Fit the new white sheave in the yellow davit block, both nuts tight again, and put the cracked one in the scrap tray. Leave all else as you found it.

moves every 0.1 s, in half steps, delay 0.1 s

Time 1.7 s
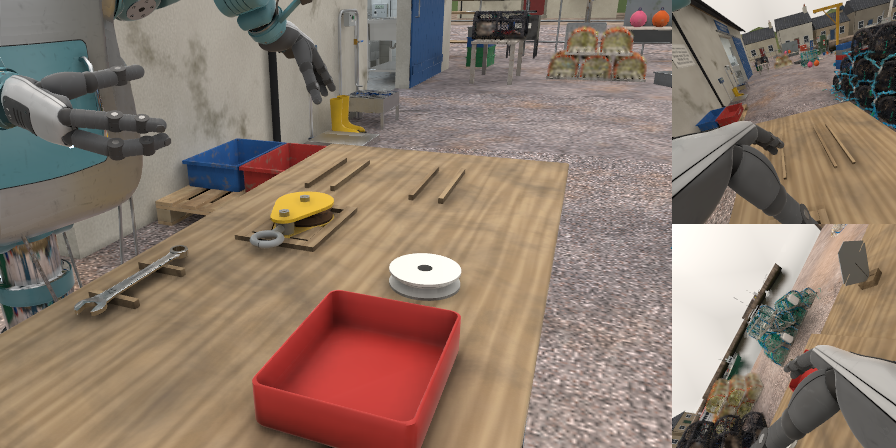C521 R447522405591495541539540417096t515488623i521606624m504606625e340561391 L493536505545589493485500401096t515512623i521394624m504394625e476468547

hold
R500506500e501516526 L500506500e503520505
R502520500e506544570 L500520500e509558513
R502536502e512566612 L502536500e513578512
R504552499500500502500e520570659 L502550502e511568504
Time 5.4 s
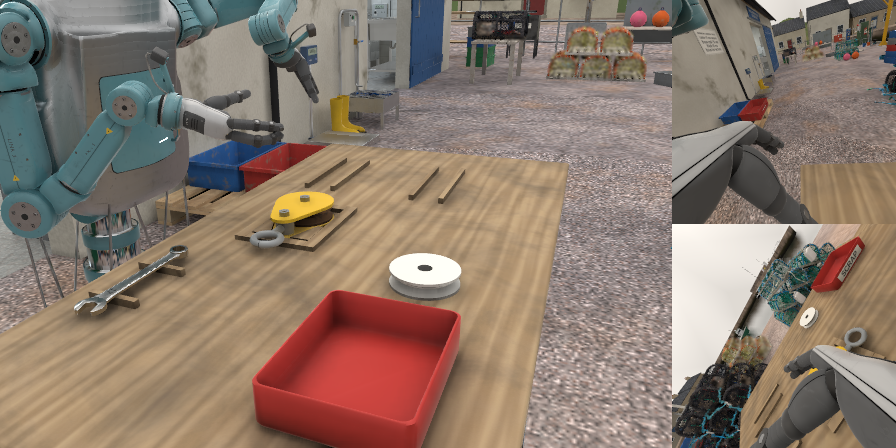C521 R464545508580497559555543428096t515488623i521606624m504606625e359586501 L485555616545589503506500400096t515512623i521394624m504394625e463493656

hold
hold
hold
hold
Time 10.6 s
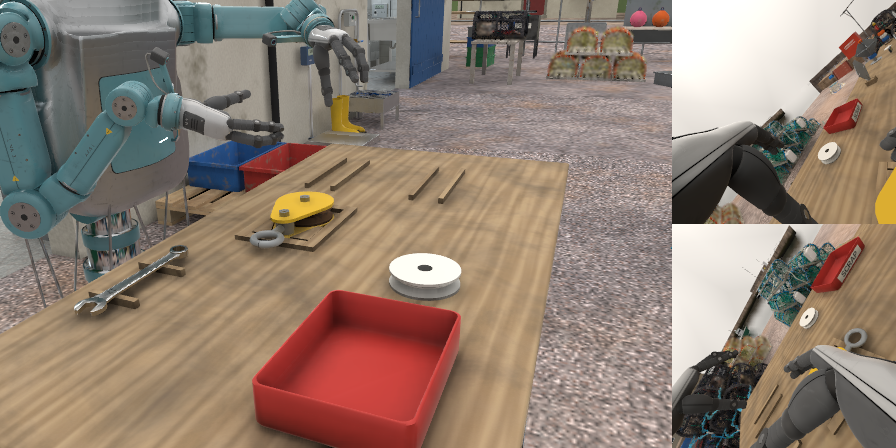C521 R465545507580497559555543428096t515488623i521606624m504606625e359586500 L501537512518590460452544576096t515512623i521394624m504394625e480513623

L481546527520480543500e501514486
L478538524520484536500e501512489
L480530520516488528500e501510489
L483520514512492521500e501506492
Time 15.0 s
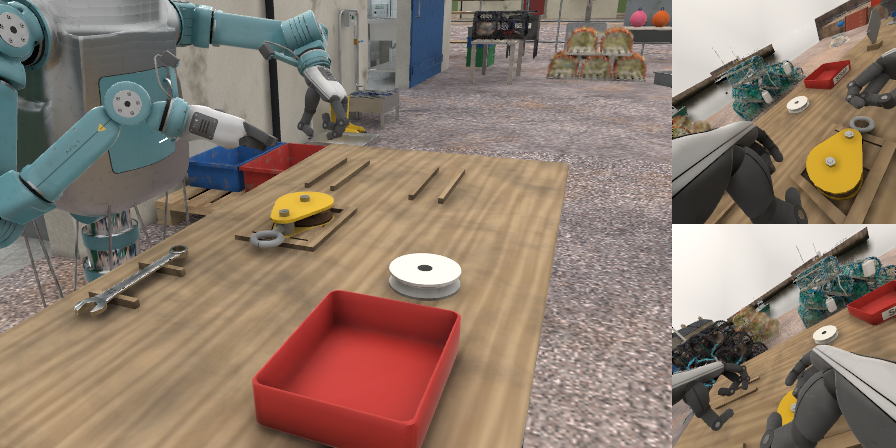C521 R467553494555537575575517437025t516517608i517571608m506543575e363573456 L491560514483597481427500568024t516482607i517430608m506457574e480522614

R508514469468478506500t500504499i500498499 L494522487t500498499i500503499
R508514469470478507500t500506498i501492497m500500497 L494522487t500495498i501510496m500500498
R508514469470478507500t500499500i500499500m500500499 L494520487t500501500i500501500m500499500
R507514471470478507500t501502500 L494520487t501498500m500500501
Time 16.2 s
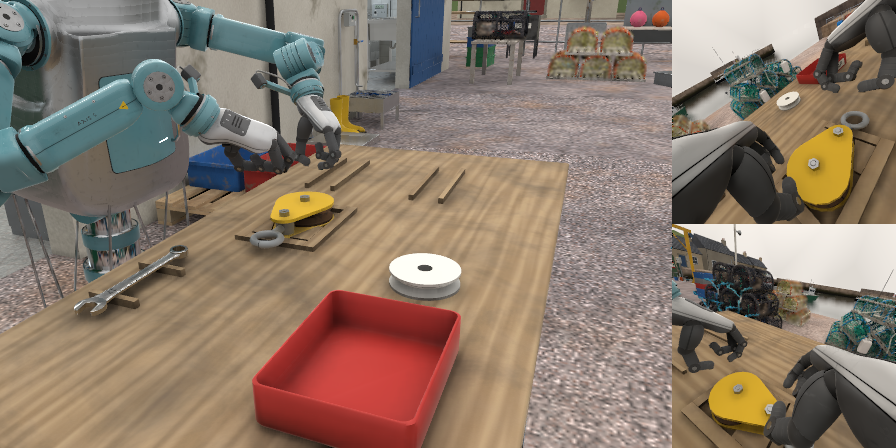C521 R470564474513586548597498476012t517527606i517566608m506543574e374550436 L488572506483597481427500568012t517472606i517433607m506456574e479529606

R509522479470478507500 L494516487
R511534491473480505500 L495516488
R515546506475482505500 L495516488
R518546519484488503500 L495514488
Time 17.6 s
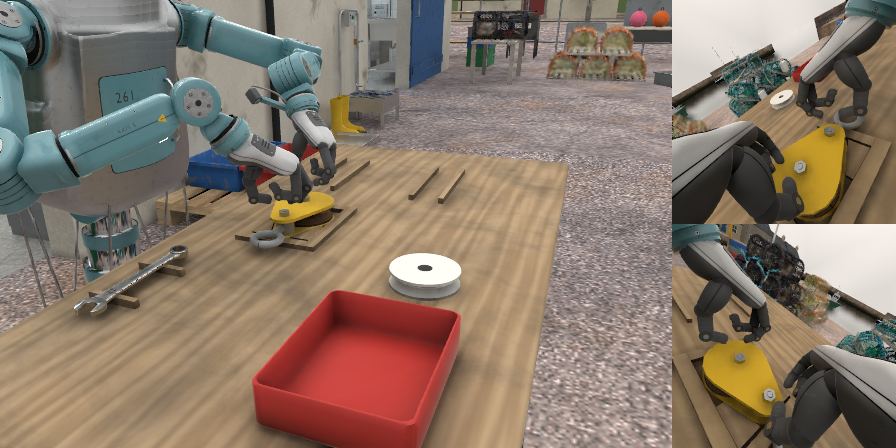C521 R475578475501597526600500495013t517527606i517566608m506543574e384551440 L485578501483597481427500568013t517472606i517433607m506456574e477533600

R506524513 L488524476e493506477
R502522506 L494522490
R500516503 L499518498
R500512500 L500514500
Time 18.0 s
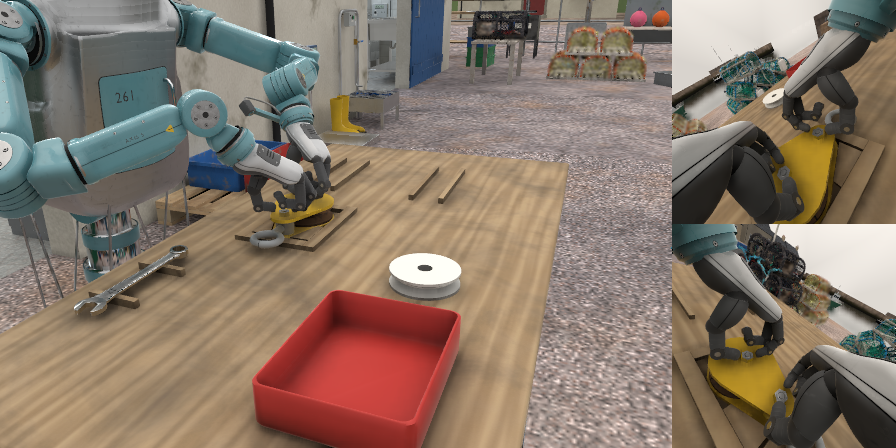C521 R476583478501597526600500495013t517527606i517566608m506543574e384553442 L483583496482597482427499568013t517472606i517433607m506456574e476535596

R500508500 L500508500
R500504500 L500504500
hold
hold
R499500477t500500501 L486500483
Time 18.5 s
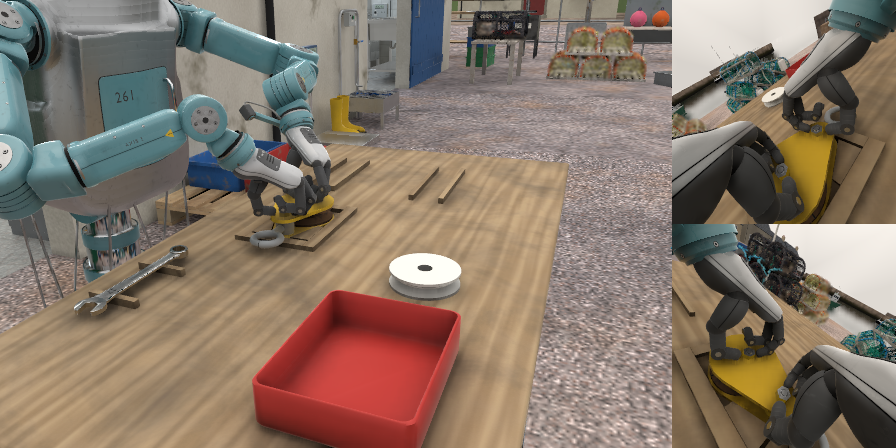C521 R476584478501597526600500495012t517527606i517566608m506543574e384554442 L483584496482597481427500568012t517472606i517433607m506456574e476535596

R495496460500502500500 L471496472
R483496464 L465496483t500501501
R473498496 L476496512
R479498546 L513500549
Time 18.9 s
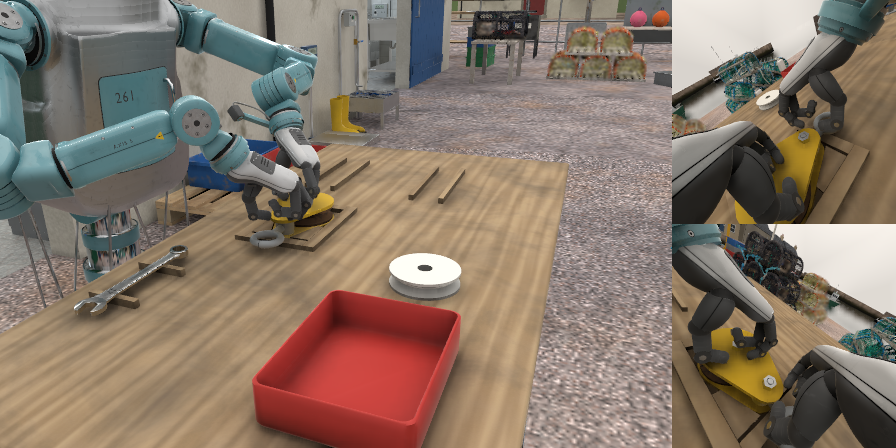C521 R473584472502597526600500494013t518527607i517566608m506543574e381552440 L478584493482597482427499568013t517473607i517433607m506456574e475536592

R497500581 L548500564
R528500568 L561500529t500500499e510486531
R548502548 L571504500i499501499e505484488
R544500471i501495499 L532506470e495492454
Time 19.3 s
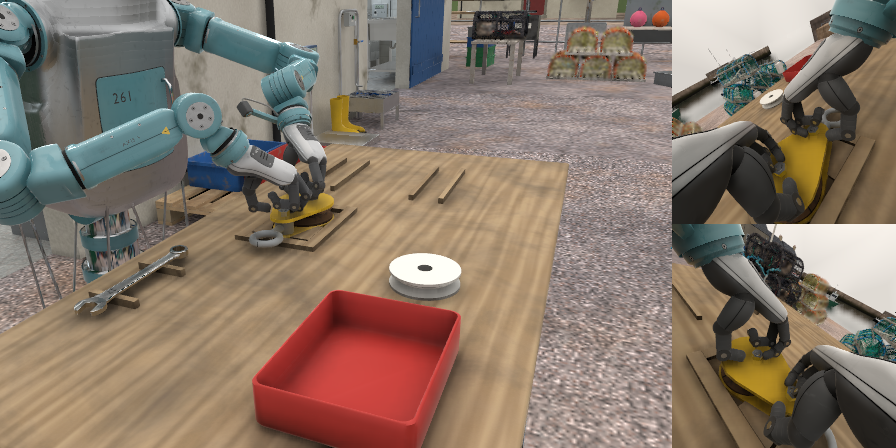C521 R474584483502596526600500494014t517527607i517568608m506543574e383555443 L485584499483597482428500569014t517473606i518432608m506456574e476536599

R512500422i500499500 L460500431e484504435
R469500429 L433496460e490508466
R449504464t494503498 L444500505e498510510
R465504540 L502504556e511502556
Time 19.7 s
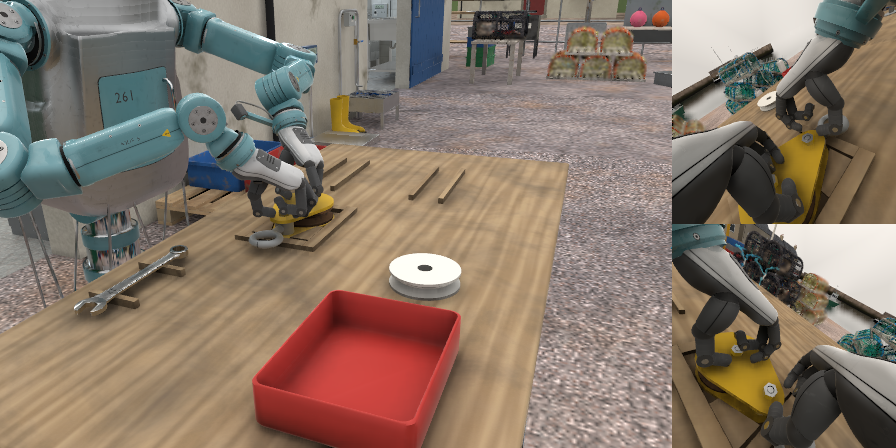C521 R475584473502597526600500494014t519526607i517567608m506543574e384553441 L479584492482597482427500568013t517473606i518433607m506456574e475535591

R491498583 L545500572
R527498569 L560500534
R546504539 L570508499
R544500465i501496499 L541506468
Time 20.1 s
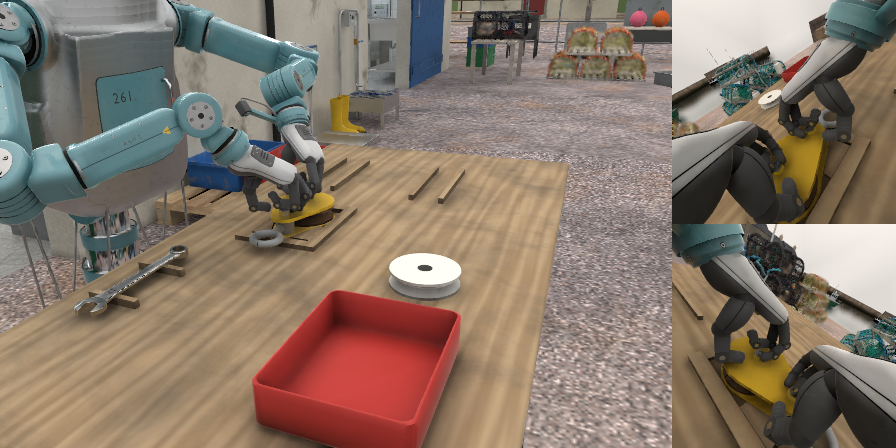C521 R474584483502597526600500494013t517527606i517568608m506543574e384555443 L481583497481596481430500571012t517473606i520436607m506456574e476535599

R516502423i500499499 L487504451i497499500
R472498432 L438496463i499500500e491504468
R449500464 L448500507t501498500
R464502541 L499502555t500499500
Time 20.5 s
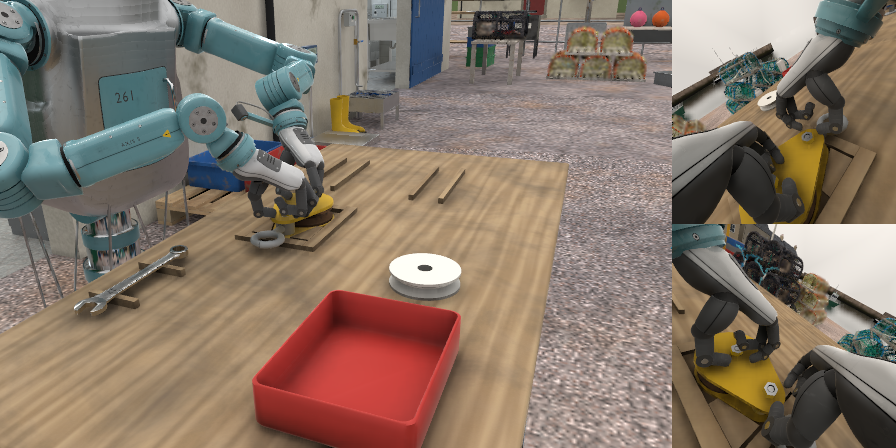C521 R475584472502597526600500494013t518526606i517567607m506543574e384553441 L479584492482597482427500568013t517473606i517433608m506456574e475535591

R490500584 L545500572
R527498569 L561498532
R548502548i501497500 L572502499i499501499
R544500471i501494499 L542500472e497488456
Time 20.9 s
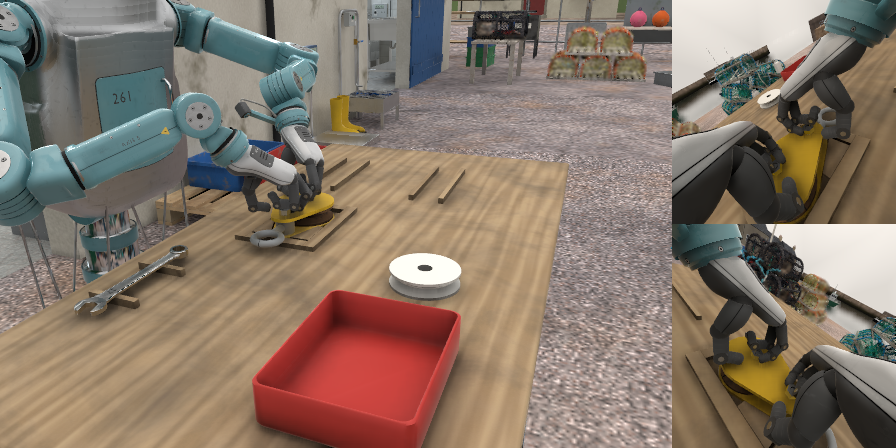C521 R474584482502596526600500494014t517527606i517569608m506543574e383555443 L482583497481596481429500571013t517472606i519433609m506456574e476536598

R515502425i500498500e489476475 L470498439e488498439
R469500432 L435496460e491506468
R451500466 L448500507e499508511
R465502542i500501500 L501502557t501500500e511502556
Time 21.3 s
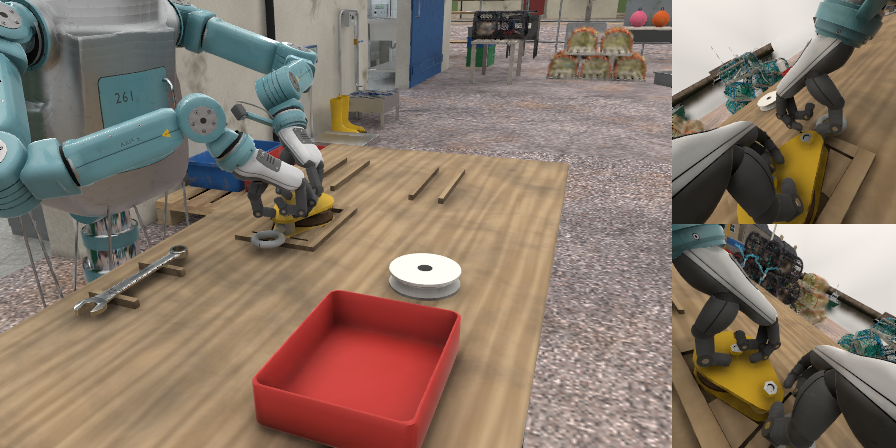C521 R476583473502597526600500494014t519526607i517566608m506543574e384552441 L480583492482597482427500568013t517473606i517433608m506456574e475535591

R491498583 L545498572e513494568
R525500567 L560500531e509490532
R545504538i501494499 L571504500
R543498467 L530504467i498505497
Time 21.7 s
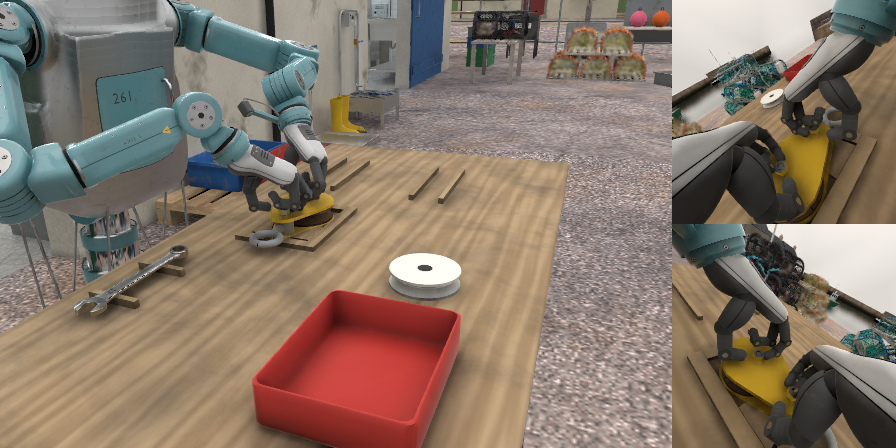C521 R475584483502596526600500494014t517527606i517568608m506543574e384555442 L485584499483597482427500569014t517473606i518431609m506456574e477534599

R512498422 L460496431i500501499
R469500429 L433496460
R452500467t495504499 L449498511
R464502544 L502502558e512498555
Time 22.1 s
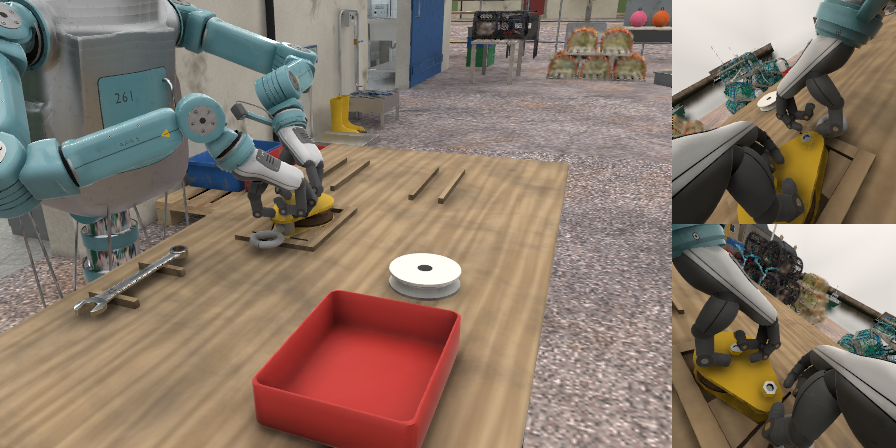C521 R476583473502597526600500494014t518526607i517567608m506543574e384552441 L480583491482597482427500568013t517473606i518433607m506456574e475535591

R490498581 L544500570e515488568
R527500566 L560500531
R548502548 L571506500
R543500474i501495498 L525504468i499504499
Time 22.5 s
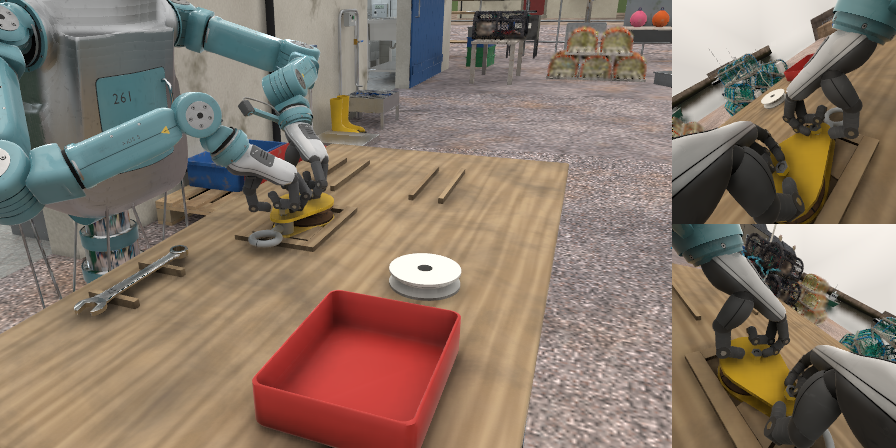C521 R475584482502596526600500494013t517528606i517568609m506543574e384555442 L485583499483597482427500569014t517473606i518432608m506456574e477534599

R512498422i500499499 L459498430i499501500
R472500432 L439498462
R456498472 L458500515e504502517
R465502540 L499502555
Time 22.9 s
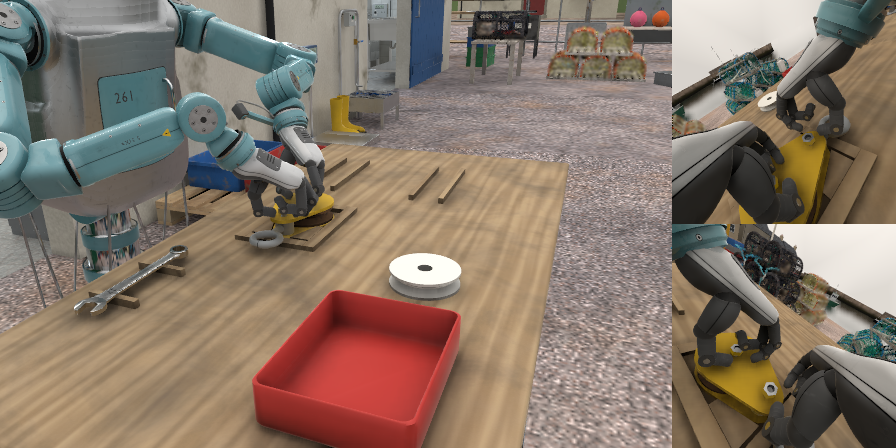C521 R475583473502597526600500494013t518527607i517566607m506543574e384553441 L480583492482597482427500568013t517473606i517434608m506456574e475535591

R490498566 L530498558
R523500552 L549500521
R542504525 L552502493i500506498
R533500474 L508498459
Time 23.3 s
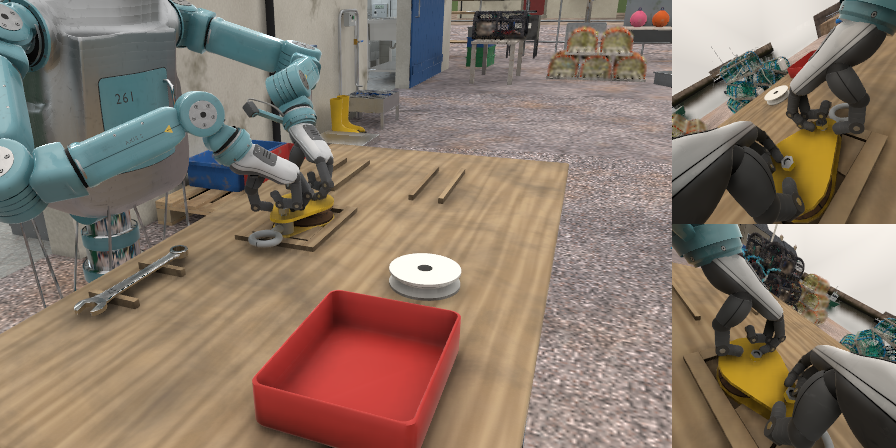C521 R475583482502597526600500494013t517527606i517568608m506543574e384555442 L486583499482597482427499568014t517473606i517432608m506456574e477534599

R511500438i500499500 L469500445i500501500
R489498449 L461500470
R482498479 L478500502t501498500
R487502516 L501502523e505494522
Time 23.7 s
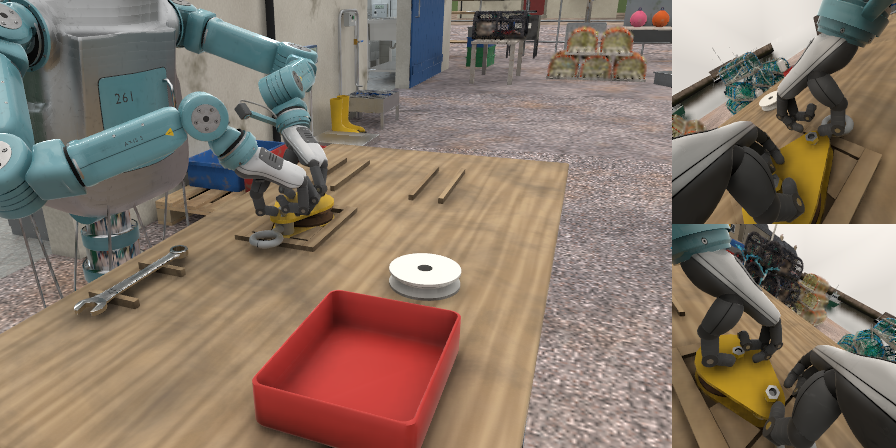C521 R477583474502597526600500494013t517527607i517567608m506543574e385553441 L481583492482597482427500568013t517473606i517434608m506456574e475535592

R496500527 L512500524
R500500518 L512498514
hold
hold
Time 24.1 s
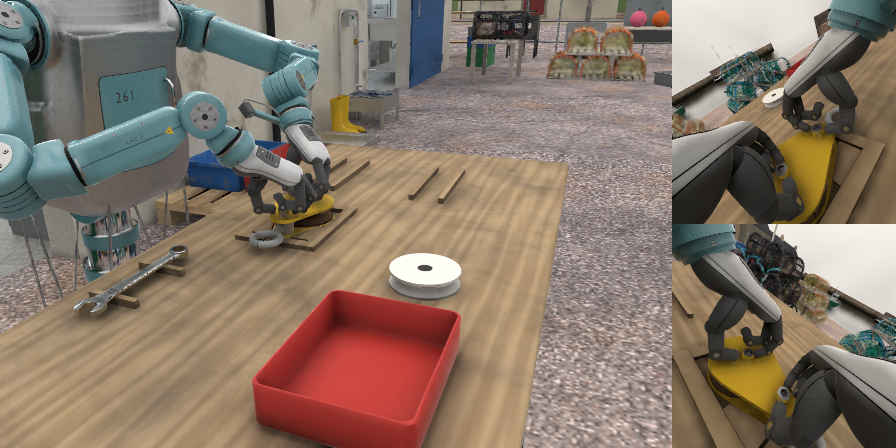C521 R476583478502597526600500494012t517527606i517567608m506543574e384554442 L483583496482597481427500568013t518473606i517434608m506456574e476534595

hold
R497498484 L486500483
R496496470 L471502469
R485498473 L467502483
R478500495 L478500514
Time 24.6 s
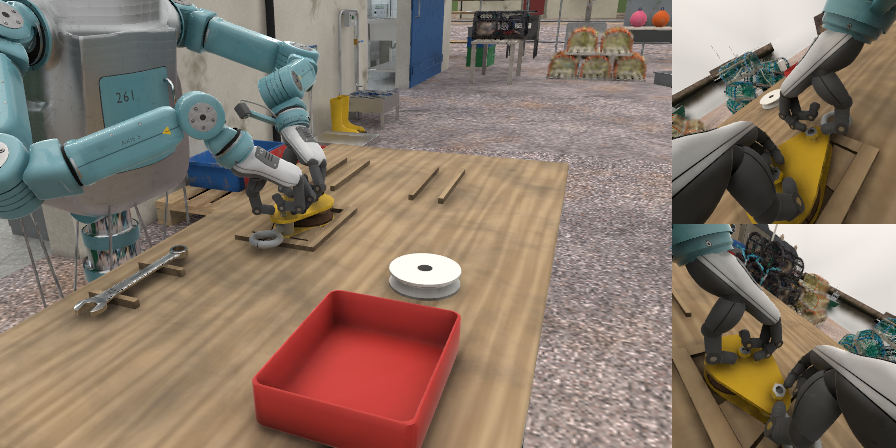C521 R475583475502597526600500494012t517527606i517567608m506543574e383553441 L480583493482597481427500568013t518473606i517434608m506456574e475534592

R483500535 L514498548
R498500559 L548500564
R524500553 L561500529e510486531
R541502530 L568504500
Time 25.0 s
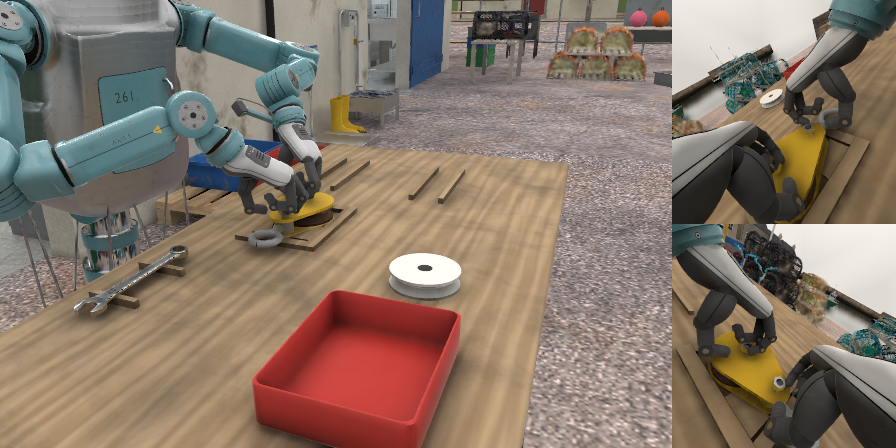C521 R472582477503597526600499493015t517527606i517571609m506543574e381554441 L479583497481596481428500570013t518473606i518432609m506456574e476535598

R536500477i500496499e521486498 L523502462
R511500441i500499500 L461498431
R488500448 L439498465
R482500476 L456498513
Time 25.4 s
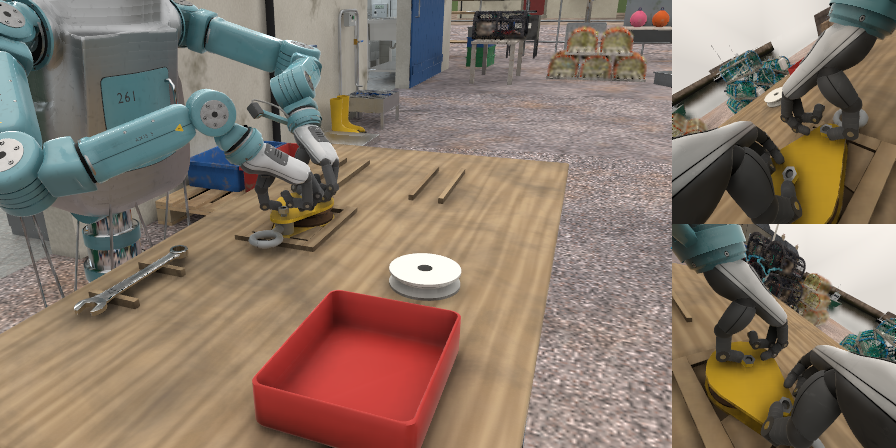C521 R478583480501597526600501495014t520525607i517567608m506543574e386553442 L487583495482597482427499568014t514474607i517433608m506456574e476534592

R487502516 L501502554
R495498528 L532498557e512490555
R500500518 L546500521
L546504490
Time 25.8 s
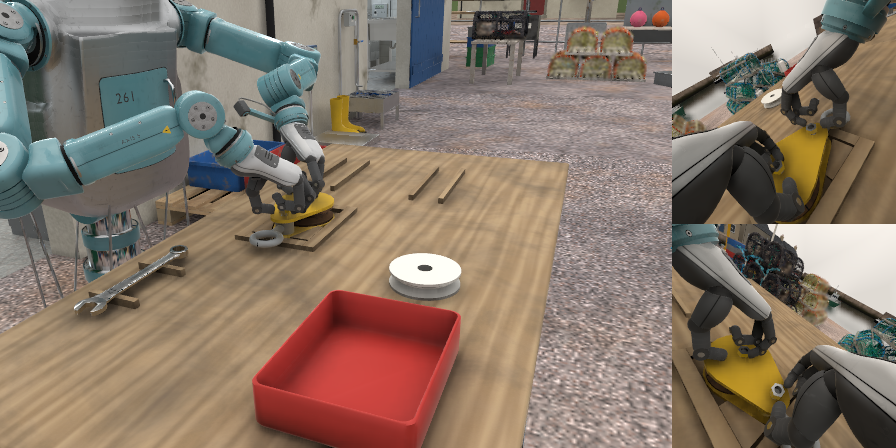C521 R475583477502597526600500494012t517527606i517567608m506543574e384553441 L481583498482597481427500569016t517473607i517428610m506456574e477534598

L505500456
L469500448
R500500500 L450498474
L460498515t501498499
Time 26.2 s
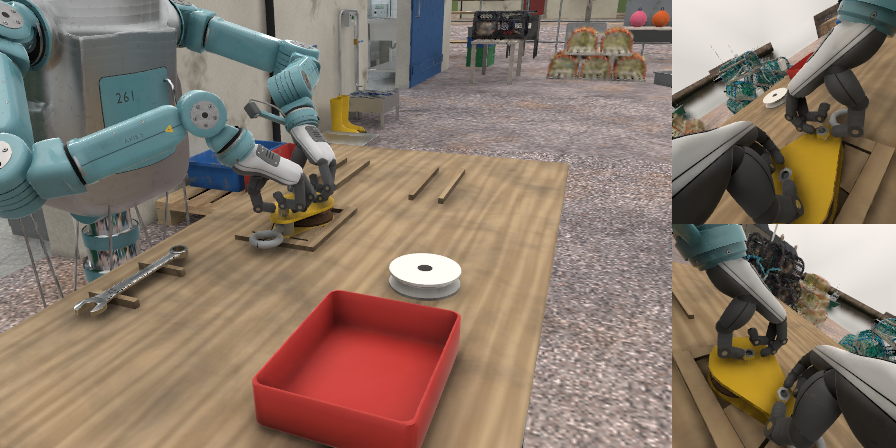C521 R475583478502597526600500494012t517527606i517567608m506543574e384553441 L485583495482597482427499568014t516474607i517433608m506456574e476534593

L496500548e510496546
L529500554
L549500521
L550504492i500506497
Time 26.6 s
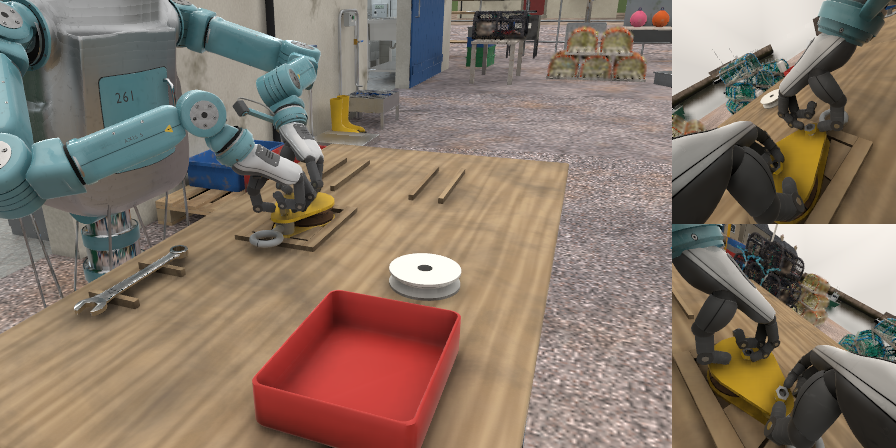C521 R475583478502597526600500494012t517527606i517567608m506543574e384553441 L480583497482596481427500569014t517473606i517431609m506456574e477534598

L506498458
L469500448
L450498474
L460500515i500500501
